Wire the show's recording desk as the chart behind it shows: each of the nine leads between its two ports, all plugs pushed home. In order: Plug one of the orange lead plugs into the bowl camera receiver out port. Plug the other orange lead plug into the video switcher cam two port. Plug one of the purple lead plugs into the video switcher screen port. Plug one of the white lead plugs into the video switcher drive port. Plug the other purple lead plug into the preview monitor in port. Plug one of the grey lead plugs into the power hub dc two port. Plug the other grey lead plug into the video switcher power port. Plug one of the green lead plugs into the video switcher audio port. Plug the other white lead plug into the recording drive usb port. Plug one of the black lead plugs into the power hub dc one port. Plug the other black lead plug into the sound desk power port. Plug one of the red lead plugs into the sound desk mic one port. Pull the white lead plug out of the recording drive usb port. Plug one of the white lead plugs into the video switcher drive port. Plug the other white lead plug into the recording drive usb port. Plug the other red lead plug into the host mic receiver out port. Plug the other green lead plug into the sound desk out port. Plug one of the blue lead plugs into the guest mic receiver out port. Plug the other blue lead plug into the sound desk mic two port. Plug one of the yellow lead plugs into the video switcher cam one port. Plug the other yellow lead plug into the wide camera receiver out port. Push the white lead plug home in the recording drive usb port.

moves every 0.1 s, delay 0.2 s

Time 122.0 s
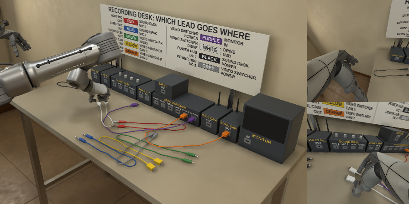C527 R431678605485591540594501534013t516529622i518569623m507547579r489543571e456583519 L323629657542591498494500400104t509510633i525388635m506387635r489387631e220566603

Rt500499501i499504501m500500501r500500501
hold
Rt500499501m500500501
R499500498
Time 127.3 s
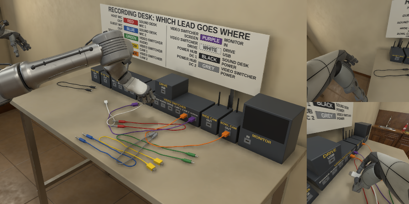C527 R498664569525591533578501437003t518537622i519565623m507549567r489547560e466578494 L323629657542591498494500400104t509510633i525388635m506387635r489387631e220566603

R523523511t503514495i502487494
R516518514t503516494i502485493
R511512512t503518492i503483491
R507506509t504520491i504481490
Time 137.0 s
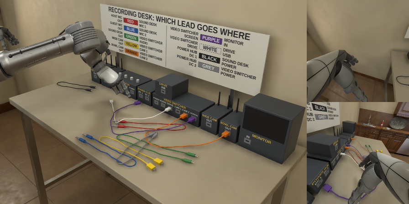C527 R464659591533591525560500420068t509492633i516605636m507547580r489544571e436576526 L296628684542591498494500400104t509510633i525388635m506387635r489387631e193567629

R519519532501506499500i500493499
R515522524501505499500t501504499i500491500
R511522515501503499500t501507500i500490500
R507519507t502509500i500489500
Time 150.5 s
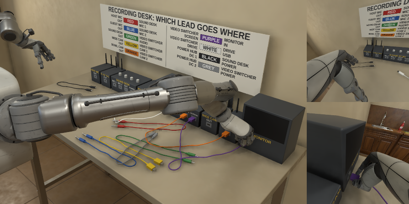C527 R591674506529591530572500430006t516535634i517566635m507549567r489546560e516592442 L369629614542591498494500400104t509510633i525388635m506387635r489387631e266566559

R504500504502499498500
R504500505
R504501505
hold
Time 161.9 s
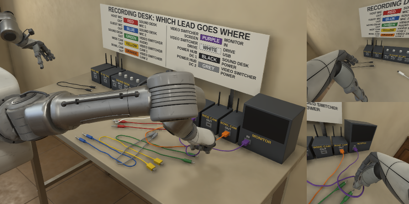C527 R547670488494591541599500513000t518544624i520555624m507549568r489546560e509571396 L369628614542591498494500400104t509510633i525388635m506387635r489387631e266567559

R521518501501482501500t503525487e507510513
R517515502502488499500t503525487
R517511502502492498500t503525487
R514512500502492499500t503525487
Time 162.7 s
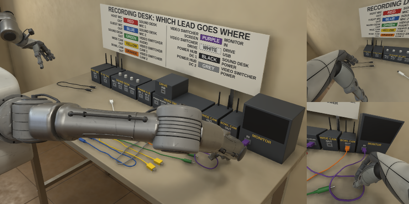C527 R561681489479591536587501549000t518544624i520555624m507549568r489546560e513594392 L369628613542591498494500400104t509510633i525388635m506387635r489387631e266567559

R504508500501496500500t503522488i504481487e497537493
R503504498501498499500t502517492i502486492m500500499e498527496
R501502498t502513494i502489494e498517497
R500500499t502513494
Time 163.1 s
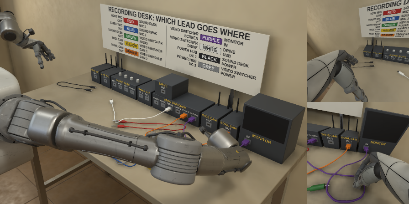C527 R564685489477591535584500555000t518544624i520555624m507549568r489546560e512608389 L369628614542591498494500400104t509510633i525388635m506387635r489387631e266567559

Rt502513493
Rt502513493m500500501
Rt502513494
Rt501510494i500491494m500500502r500500501
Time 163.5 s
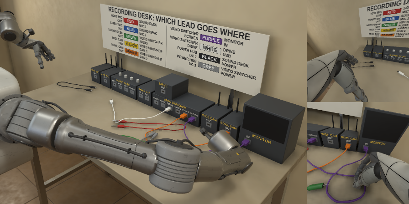C527 R564685489477591536584500555000t519545624i521556625m507549567r489546560e511610388 L369628614542591498494500400104t509510633i525388635m506387635r489387631e266567559

Rt500500497i499502497m500499505r500498505
Rt498488498i497514499m500499506r500498508
R499499499500499500500t497484499i497518500m500499506r500500508
Rr500499506
Rm500500506r500499504
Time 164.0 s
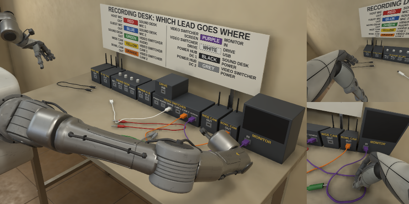C527 R564685489477591536584500555001t518538622i519564623m507548573r489544566e511610388 L369628614542591498494500400104t509510633i525388635m506387635r489387631e266567559

Rm500500505
hold
hold
hold
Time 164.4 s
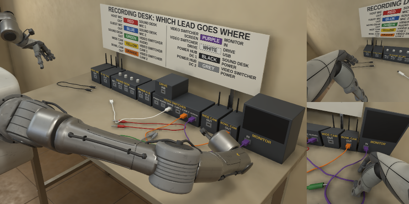C527 R564685489477591535583500555017t516527622i517574624m507547580r489544571e511610388 L369628614542591498494500400104t509510633i525388635m506387635r489387631e266567559

R499489500t501504500i501497500
R499478500t501505500i501495500
R499467500500501500500t501505500
R495463502500502501500t501504500i500495500
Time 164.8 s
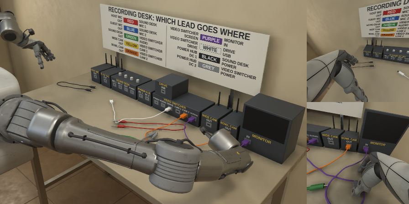C527 R564681489477591536583499555013t516530622i518572624m507547580r489544571e511608388 L369628614542591498494500400104t509510633i525388635m506387635r489387631e266567559

R485463508500508500500t500505499i500495499r500500499
R473469514499513501500t500501500i500499500r500499500
R467477517499517501500t500503499i500497499r500499500
R465485518499518500500t500500501i500500501r500500501e502485509
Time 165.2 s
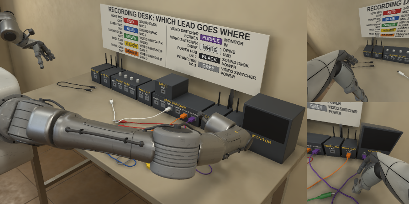C527 R559667492480590538589500546006t517535622i518567623m507547580r489543571e511594387 L369628614542591498494500400104t509510633i525388635m506387635r489387631e266567559

R464488520499520500500
R459489523499523500500
R454489527499525500500t500499500
R450492529499527499500
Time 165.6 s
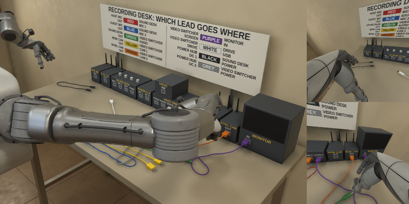C527 R544662501491590542598501519006t517535623i518567624m507547580r489543572e512590392 L369628614542591498494500400104t509510633i525388635m506387635r489387631e266567559

R449496530499528500500
R449500530499528500500e512512578
R449504530499527500500 Le503499502
R448507529498527500500
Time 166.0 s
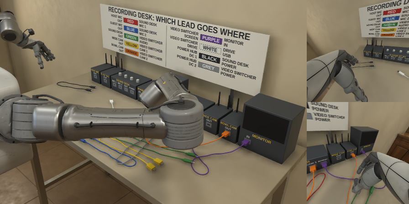C527 R525660513508590543598501480006t517534622i518567624m507547580r489543572e518595415 L369629614542591498494500400104t509510633i525388635m506387635r489387631e266567559

R448510529498527500500e490511593 Le502497502
R449515529498526501500e480501594
R454517528498524500500e474497585
R465523522498520500500e474500567 Le501502503
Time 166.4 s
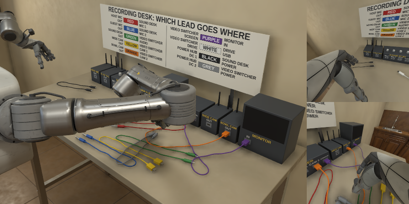C527 R505664525523590536583501445006t517534622i518567624m507547580r489543572e514598451 L369629614542591498494500400104t509510633i525388635m506387635r489387631e266566559

R477526516499514501500e477502549
R490525508500507501500e485500528
R497518504500503501500e490495517
R500513501e494498510
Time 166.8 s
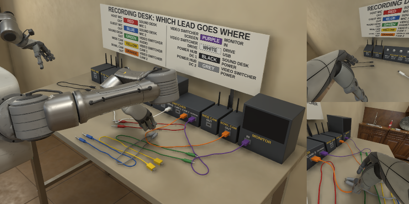C527 R495674532531591529570500428006t517534622i518567624m507547580r489543572e505597472 L369629614542591498494500400104t509510633i525388635m506387635r489387631e266567559

R500509501e495499508
R501505500e497496505
R501503499e498496503
Re498498503
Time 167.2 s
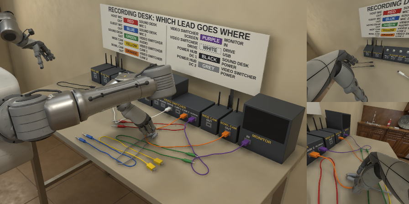C527 R495678533531591529569500428006t517534622i518567624m507547580r489543572e503596476 L369629614542591498494500400104t509510633i525388635m506387635r489387631e266567559

hold
hold
hold
hold
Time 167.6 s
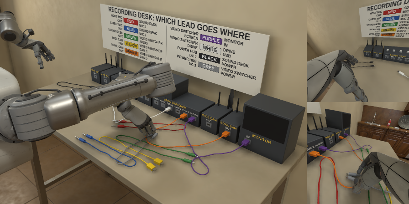C527 R495679533530591529569500428006t517534622i518567624m507547580r489543572e503595476 L369629614542591498494500400104t509510633i525388635m506387635r489387631e266567559

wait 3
R500501498500505500500e496498506
R500502499500510500500e491495513
R499502500500513500500e488494517
R498503500500514500500e489496515
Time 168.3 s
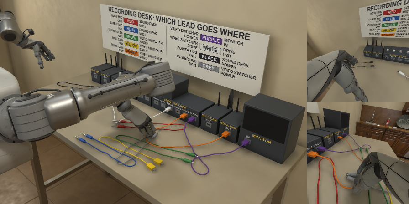C527 R496679533532591527564500423006t517534622i518567624m507547580r489543572e502594478 L369629614542591498494500400104t509510633i525388635m506387635r489387631e266567559

R499503500501514500500
R499504499501515500500e491503512
R499506499500514500500e490503513
R499507500500511500500e490504513
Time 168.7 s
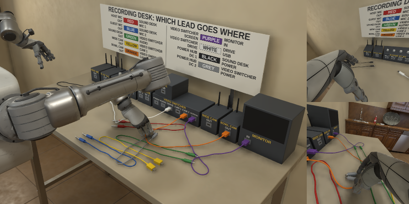C527 R495681533537591520547500412006t517534622i518567624m507547580r489543572e498594484 L369629614542591498494500400104t509510633i525388635m506387635r489387631e266567559

R500510500500505500500e495509507
R501510499500498500500e498507503
R502506499500494500500
R502502500500492500500
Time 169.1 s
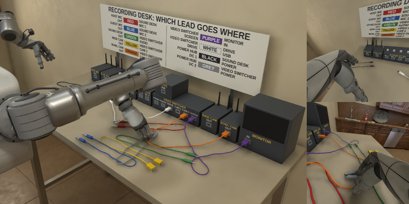C527 R495685534539591516539500408006t517534622i518567624m507547580r489543572e495595487 L369629614542591498494500400104t509510633i525388635m506387635r489387631e266566559

R502500500500491500500
R502499500500491500500
R502499501501492500500
R503499501500492500500
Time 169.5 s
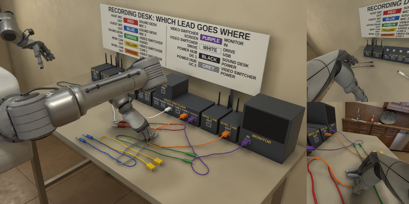C527 R496686534537591521550500413006t517534622i518567624m507547580r489543572e496594486 L369629614542591498494500400104t509510633i525388635m506387635r489387631e266567559

R503499500500491500500
R502499500500491500500
R502499500500491500500
R502500501500492500500
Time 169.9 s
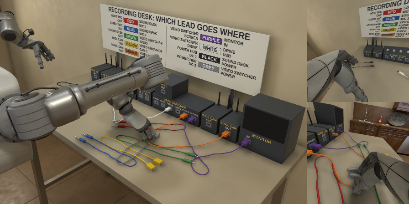C527 R497686535534591525560500420006t517534622i518567624m507547580r489543572e497592484 L369629614542591498494500400104t509510633i525388635m506387635r489387631e266567559

R502501500500493500500
R502501500501494500500t500501500
R501502500
R501503499
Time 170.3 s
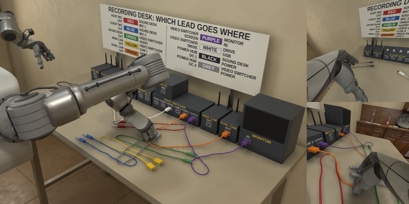C527 R497686536531590529568500427006t517534622i518567624m507547580r489543572e498590483 L369629614542591498494500400104t509510633i525388635m506387635r489387631e266567559

R500503499
hold
Ri500501500
hold
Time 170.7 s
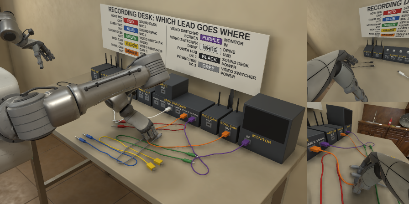C527 R497686536531590530569500428005t517535622i519567624m507547580r489543572e498591483 L369629614542591498494500400104t509510633i525388635m506387635r489387631e266567559

Rt500501500i500498500
Rt501504500i500496500
hold
Ri500496500
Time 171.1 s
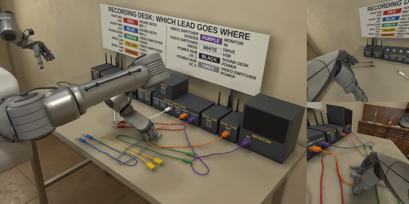C527 R497686536531590530569500428004t517536622i519565623m507547580r489543572e498591483 L369629614542591498494500400104t509510633i525388635m506387635r489387631e266567559

Rt500501500i500499500
Rt500508498i501492497m500500499r500500498
Rt502516494i503485492m500500496r500500497
Rt502521491i504481489r500500497
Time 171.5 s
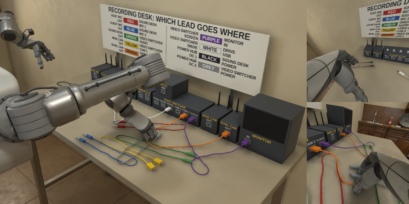C527 R497686536531590530569500428001t518537622i519563623m507547580r489543571e498591483 L369629614542591498494500400104t509510633i525388635m506387635r489387631e266567559

Rt502521491i504482489m500500497r500500497
Rt502520492m500500497r500500497
Rt502520492m500500497r500500497
Rt502520492m500500497r500500497
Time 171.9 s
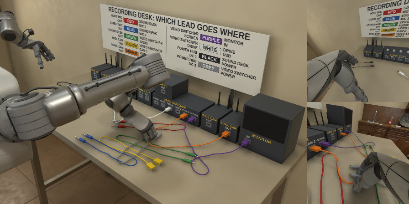C527 R497686536531590530569500428000t518539621i519561622m507547575r489543567e498591483 L369629614542591498494500400104t509510633i525388635m506387635r489387631e266567559

Rt502520492m500500497r500501497
R501500498t502520492i504482490m500500497r500501497
R501494498t502520492m500500497r500501497
R500485498t502520492m500501497
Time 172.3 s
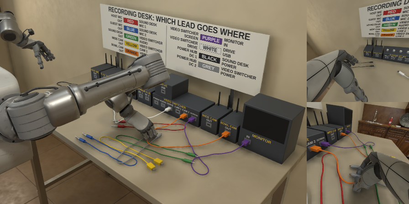C527 R498686536531590530569500428000t518539621i519561622m507547571r489544563e498591483 L369629614542591498494500400104t509510633i525388635m506387635r489387631e266567559

R499472499t501517493i503484491r500501498
R498463499t501512496i502489495m500501498
R492457498t501509497i501491496r500501499
R485456497t501511496i500489495r500501499
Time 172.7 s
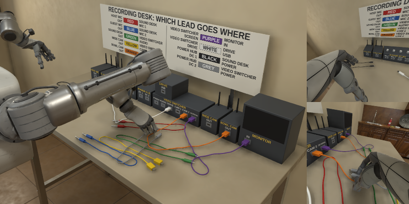C527 R497676536531590530569500428000t518539622i521561623m507548568r489545561e498584481 L369629614542591498494500400104t509510633i525388635m506387635r489387631e266567559

R479459498t501514495i502486493
R477465498t501516493i503484491
R480473498t501518493i503483490
R485480498t502520491i504481488
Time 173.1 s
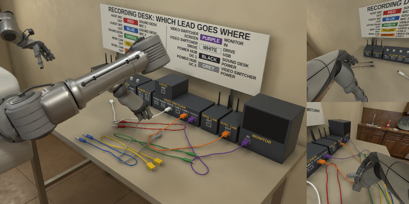C527 R490660536531590530569500428000t518539622i519562623m507549567r489546560e496573480 L369629614542591498494500400104t509510633i525388635m506387635r489387631e266567559

R490486498t501520492
R493490498t501514494i503486492
R496494498t500508497i501491496
R497496499t500508497i501492496
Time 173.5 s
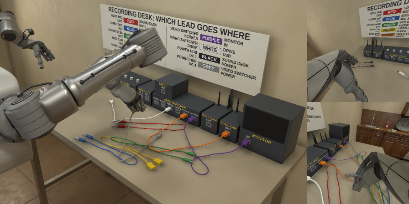C527 R485653535531590530569500428000t518540622i520561623m507549567r489546560e495569480 L369629614542591498494500400104t509510633i525388635m506387635r489387631e266567559

Rt500508497
Rt500509497
R500499498t499509497
Rt499509497
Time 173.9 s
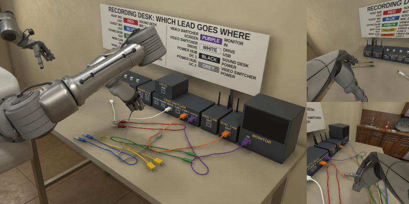C527 R484653535531590530569500428000t518539622i520562623m507549567r489546560e494569480 L369629614542591498494500400104t509510633i525388635m506387635r489387631e266567559

Rt499509497
Rt499509497
Rt499509497 B500502500
Rt499509497 B502510500
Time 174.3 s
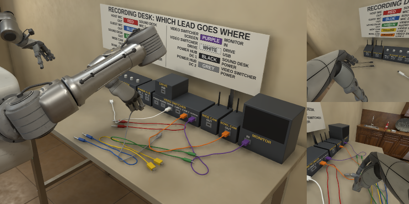C527 R484652535531590530569500428000t518539622i520562623m507549567r489546560e494569480 L369629614542591498494500400104t509510633i525388635m506387635r489387631e266567559

Rt499509497 B505523500
R498499501499500500500t499509497 B508536500
Rt499509497 B509546500
Rt499509497 B511553500
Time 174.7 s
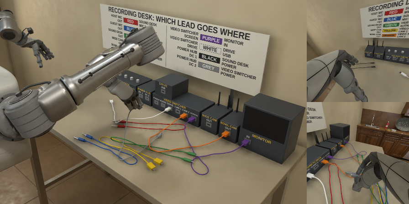C527 R480652541530590530569501428000t518539622i520562623m507549567r489546560e489569488 L365628620542591498494501400104t509510633i525388635m506387635r489387631e261567566

Rt499509497 B511554500
Rt498509497 B510551500
Rt498509497 B508542500
Rt498509497 B506530500
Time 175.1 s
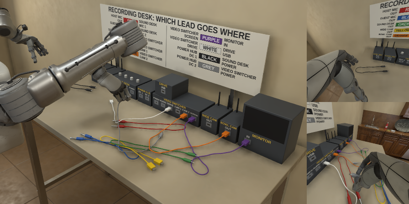C527 R466652561531591529569499428000t518539622i520562623m507549567r489546560e476569505 L351629640542590497494500400104t509510633i525388635m506387635r489387631e248567584

Rt498509497 B504516500
Rt498509497
Rt498509497
Rt498509496i501491495
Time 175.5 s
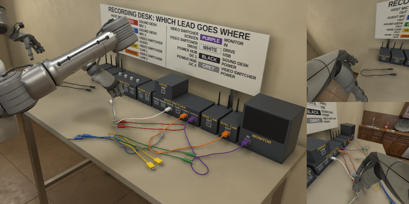C527 R461652567531591529569500428000t518539622i520562623m507549567r489546560e472569512 L346629646542591498494500400104t509510633i525388635m506387635r489387631e243567591

Rt498509496
Rt498509497
Rt498509497
Rt498509497
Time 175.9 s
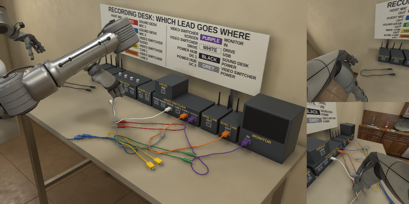C527 R461652567531591529569500428000t518539622i519562623m507549567r489546560e472569512 L346629646542591498494500400104t509510633i525388635m506387635r489387631e243567591

Rt498509497
Rt498509497
Rt497509497
R501500501t497509497
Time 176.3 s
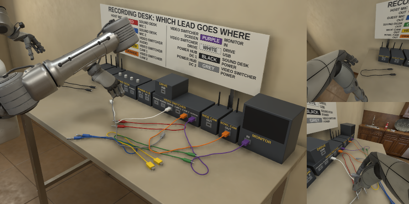C527 R462652567531591529569500428000t518539622i519561623m507549567r489546560e472569512 L347629646542591498494500400104t509510633i525388635m506387635r489387631e243567591

R505504507t497509497
R510510515t497509497
R516516525t497509497
R521520532t497509496
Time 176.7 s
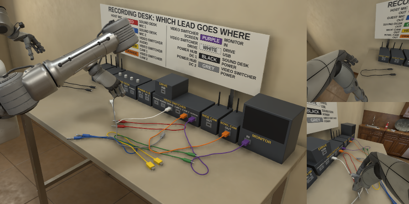C527 R463654570531591529569500428000t518539622i519561623m507549567r489546560e471571514 L346629646542591498494500400104t509510633i525388635m506387635r489387631e243567591

R524523537t497512495i502489494
R524524537501500500500t497514495i503487493
R523524534t497516494i503485492
R522524529501500500500t497518492i503483490
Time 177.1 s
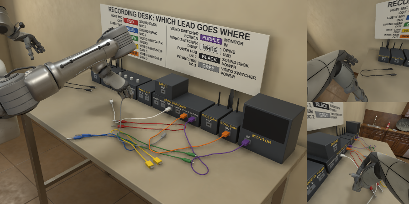C527 R473664586531591528568499427000t518539622i519561623m507549567r489546560e468580521 L347629646542591498494500400104t509510633i525388635m506387635r489387631e243567591

R521524524t498519491i503481489
R518521519t498520491
R514516514t498520491
R511510510t498520492
